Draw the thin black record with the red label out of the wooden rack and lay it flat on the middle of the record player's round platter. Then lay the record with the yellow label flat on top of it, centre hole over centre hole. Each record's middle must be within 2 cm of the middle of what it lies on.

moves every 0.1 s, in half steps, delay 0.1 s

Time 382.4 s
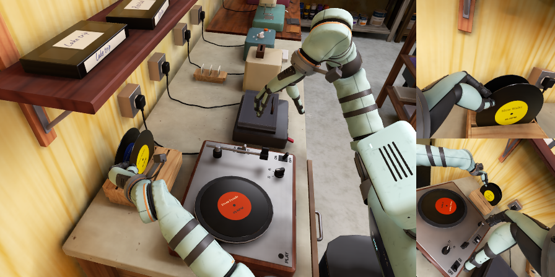C541 R542597391517598497403517515081t513490603i518589604m503590605e597587439 L447632378500551586600507496000t512468604i518459605m503457605e528633297

Lt504471485m501508495
hold
hold
hold
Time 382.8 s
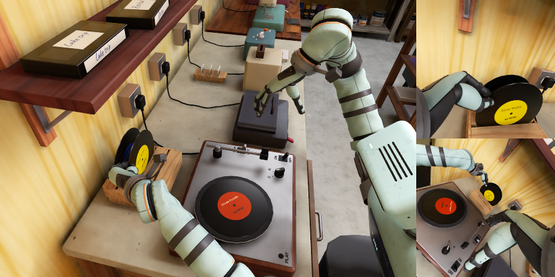C541 R542597391517598497403517515081t513490603i518589604m503590605e597587439 L447632378500551586600507496000t512467604i518458605m504457605e528633297

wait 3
L505482493506498499500
L505466491514498498500
L505452489520498498500
L505442487524496497500
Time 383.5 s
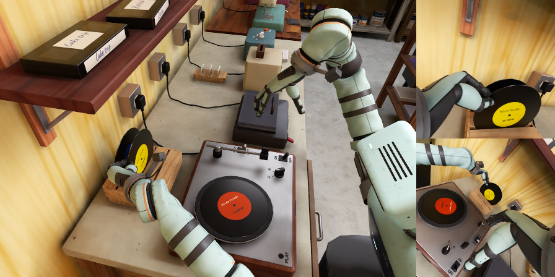C541 R542597391517598497403517515081t513490603i518589604m503590605e597587439 L447627378499545589600507497000t512467604i518458605m504457605e528632295

L510440485526498501500
L518444482525502505500e492504465
L533462474516508516500
L551482470509516527500
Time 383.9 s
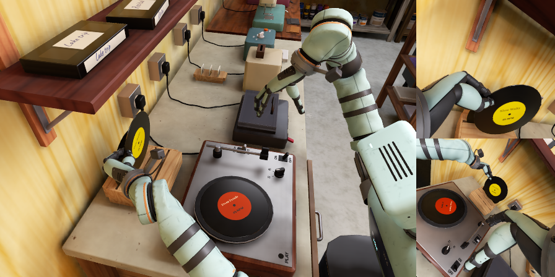C541 R542596391517598497403517515081t513490603i518589604m503590605e597587439 L449615375499529596600509499000t512467604i518458605m504457605e526633286

L557492469506518530500
L557492469506518532500
L559492469504520532500
L559490469504520532500
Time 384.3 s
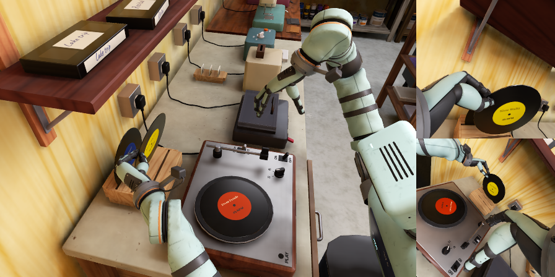C541 R542597391517598497403518515081t513490603i518589604m503590605e597587439 L460613369505525597594532487000t512467604i518458605m504457605e524643271

L559490471506520532500
L559492471506520532500
L557496471504518532500
L557498471504516534500
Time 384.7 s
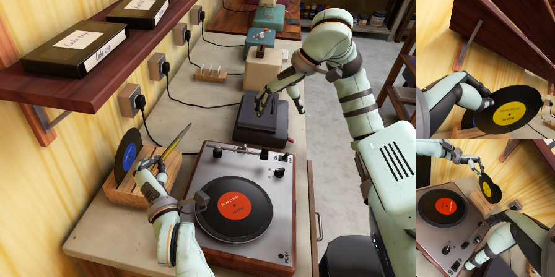C541 R542596391517598497403517515081t513490603i518589604m503590605e597587439 L473612363512524596581553476000t512467604i518458605m504457605e525652264

L559502469506514534500
L559506471506510534500
L557510471504508536500
L557514471504506536500
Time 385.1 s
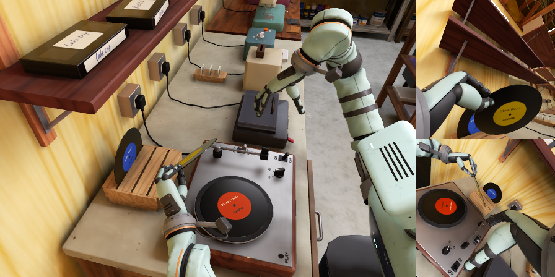C541 R542597391517598497403518515081t513490603i518589604m503590605e597587439 L485613356514524596563573473000t512467604i518458605m504457605e528664259

L559516471504504536500
L557520471504504536500t505472485i498519490
L557520471507504537500
L557520471507502537500
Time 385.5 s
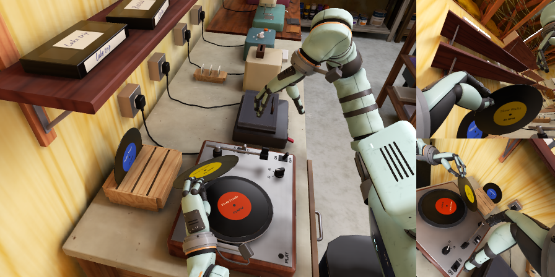C541 R542596391517598497403517515081t513490603i518589604m503590605e597587439 L497618350509525596541588474000t512467604i518458605m504457605e534677257

L557522473506502535500
L555522473504502536500
L551518474504502534500
L547516476506502530500
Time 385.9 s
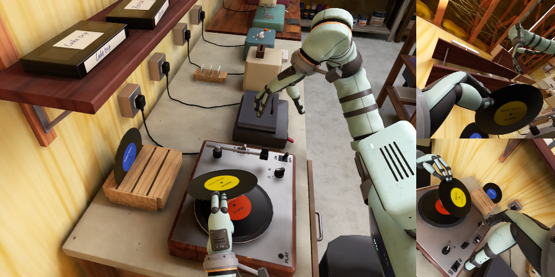C541 R542596391517598497403518515081t513490603i518589604m503590605e597587439 L508623344504522597516596477000t512467604i518458605m504457605e541689257

L536512482503502524500
L523508489502502516500
L511502495501502508500
hold
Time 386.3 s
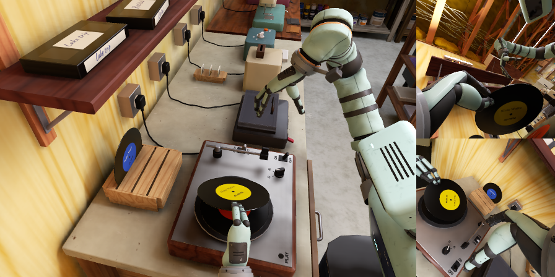C541 R542596391517598497403517515081t513490603i518589604m503590605e597587439 L515625340501521598501598479000t512467604i518458605m504456605e544694257

L502498500
hold
hold
hold
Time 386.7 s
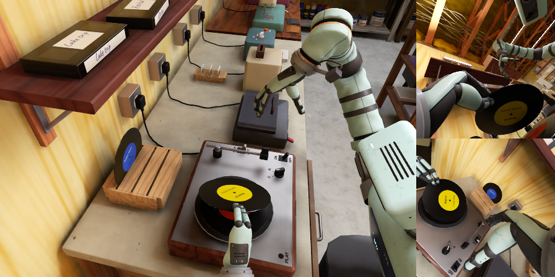C541 R542597391517598497403517515081t513490603i518589604m503590605e597587439 L515626340502521598500598479000t512467604i518458605m504456605e544694257

L500496500
L500496502
hold
hold
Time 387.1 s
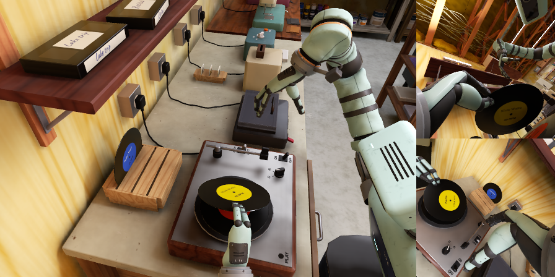C541 R542597391517598497403517515081t513490603i518589604m503590605e597587439 L515626341502521598500598479000t512467604i518458605m504456605e544694258

L504504502496500497500
L506510503491500493500
L506520497487500495500
L503528490484502498500
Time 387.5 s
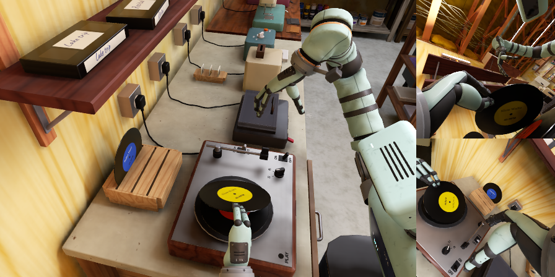C541 R542596391517598497403517515081t513490603i518589604m503590605e597587439 L515629341502527596503596473000t513467604i518458605m504457605e544692254

L503530488482502500500
L503528490482500500500
L503528492482500500500
L501526494484502500500t506472485m500507497
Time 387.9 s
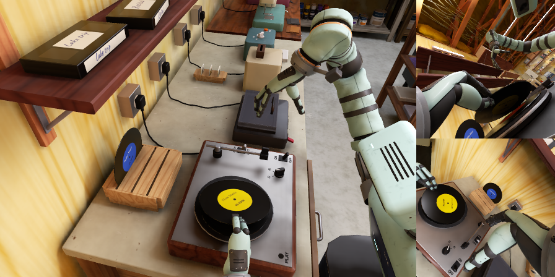C541 R542596391517598497403517515081t513490603i518589604m503590605e597587439 L515636339503539592503592461000t513467604i518458605m504457604e545690248

L501520494486502500500
L502514496488500499500
L504508498
hold
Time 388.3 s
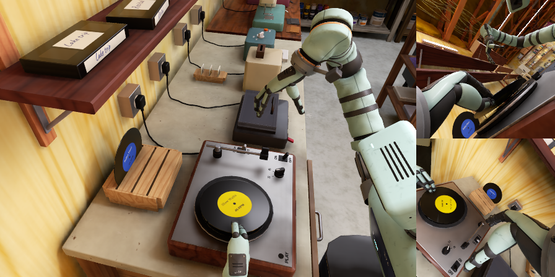C541 R542596391517598497403517515081t513490603i518589604m503590605e597587439 L515641338504546589504589454000t513468605i517459605m505457605e545689245

L502498500
hold
L502496500496500500500t503477490i499513494m499506498
L504486502492500501500t501492497i500505498m500502499
L505478505488500501500t500501500i500499500m500499500
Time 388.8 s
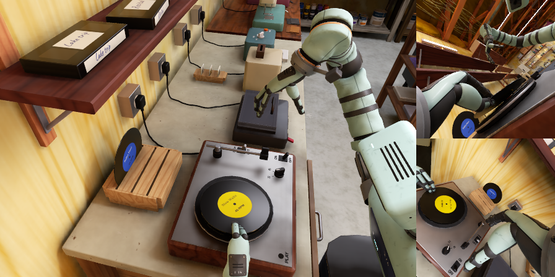C541 R542597391517598497403518515081t513490603i518589604m503590605e597587439 L515640338503547588503588453000t513469605i517459605m504457605e544687244

L505480505480502500500t501501500m500498500
L504484503472502501500t501501500i500497500m501497501
L502490504468500504500t501501499i500497500m501497500
L503496506466500504500t500504499i500492500m501494500
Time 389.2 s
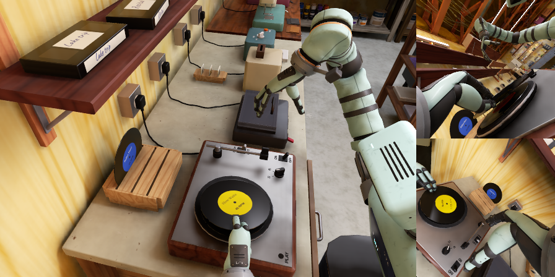C541 R542596391517598497403517515081t513490603i518589604m503590605e597587439 L516638339504561579502579439004t513472605i517457605m505455605e539674241

L503500506464500502500t500509499i500482500m500488500
L502500504466500504500t500515499i500479499m499488500
L502500502470500504500t500516500i500481500m499486501
L504500502474500503500t500512500i500488500m499485500
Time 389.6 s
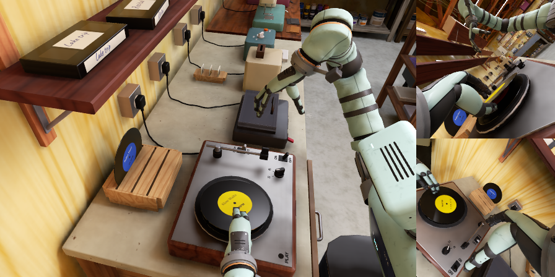C541 R542597391517598497403517515081t513490603i518589604m503590605e597587439 L516639339502579561500561421030t513483604i517439605m505443605e534660240

L503500496480500502500m499489500
L503498488488500501500t500502500
L502488480
L502476480
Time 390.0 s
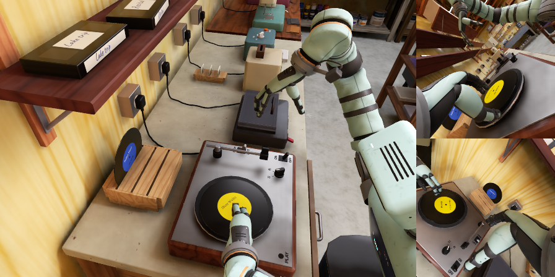C541 R542597391517598497403517515081t513490603i518589604m503590605e597587439 L516639337501586550499550414049t513492604i517430605m504431605e534654239

L492456487
L483436496
L478428503
L475430507
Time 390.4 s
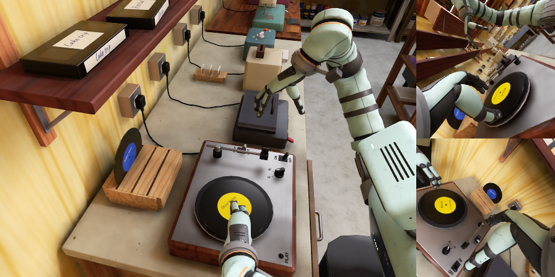C541 R542596390517598497403517515081t513490603i518589604m503590605e597587439 L513629335501586551499551414049t513492604i517430605m504431605e532647241

L479444507500500500500
L486462504
L494480501
hold
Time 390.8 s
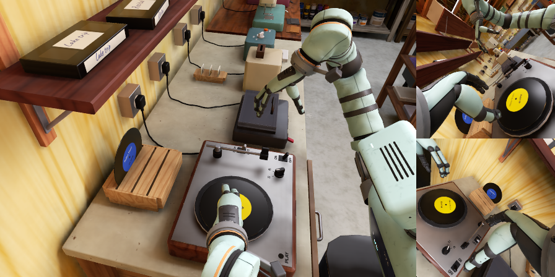C541 R542597391517598497403517515081t513490603i518589604m503590605e597587439 L508619336501586550499550414049t513492604i517430605m504431605e530641246

hold
hold
hold
hold
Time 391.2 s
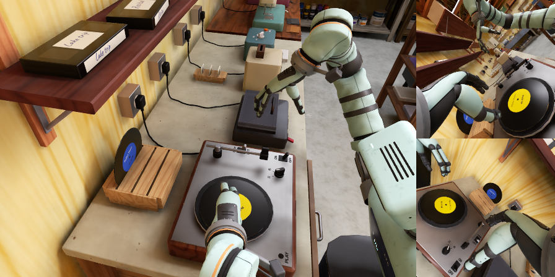C541 R542596391517598497403517515081t513490603i518589604m503590605e597587439 L508619336501586550499550414049t513492604i517430605m504431605e530641246

hold
hold
hold
hold
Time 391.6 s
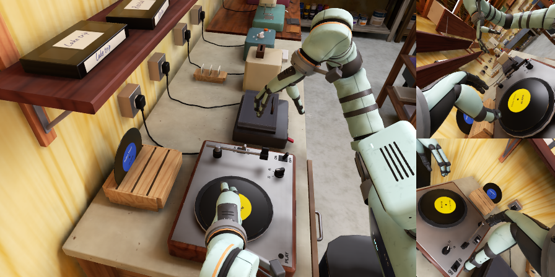C541 R542596391517598497403517515081t513490603i518589604m503590605e597587439 L508619336501586550499550414049t513492604i517430605m504431605e530641246

done
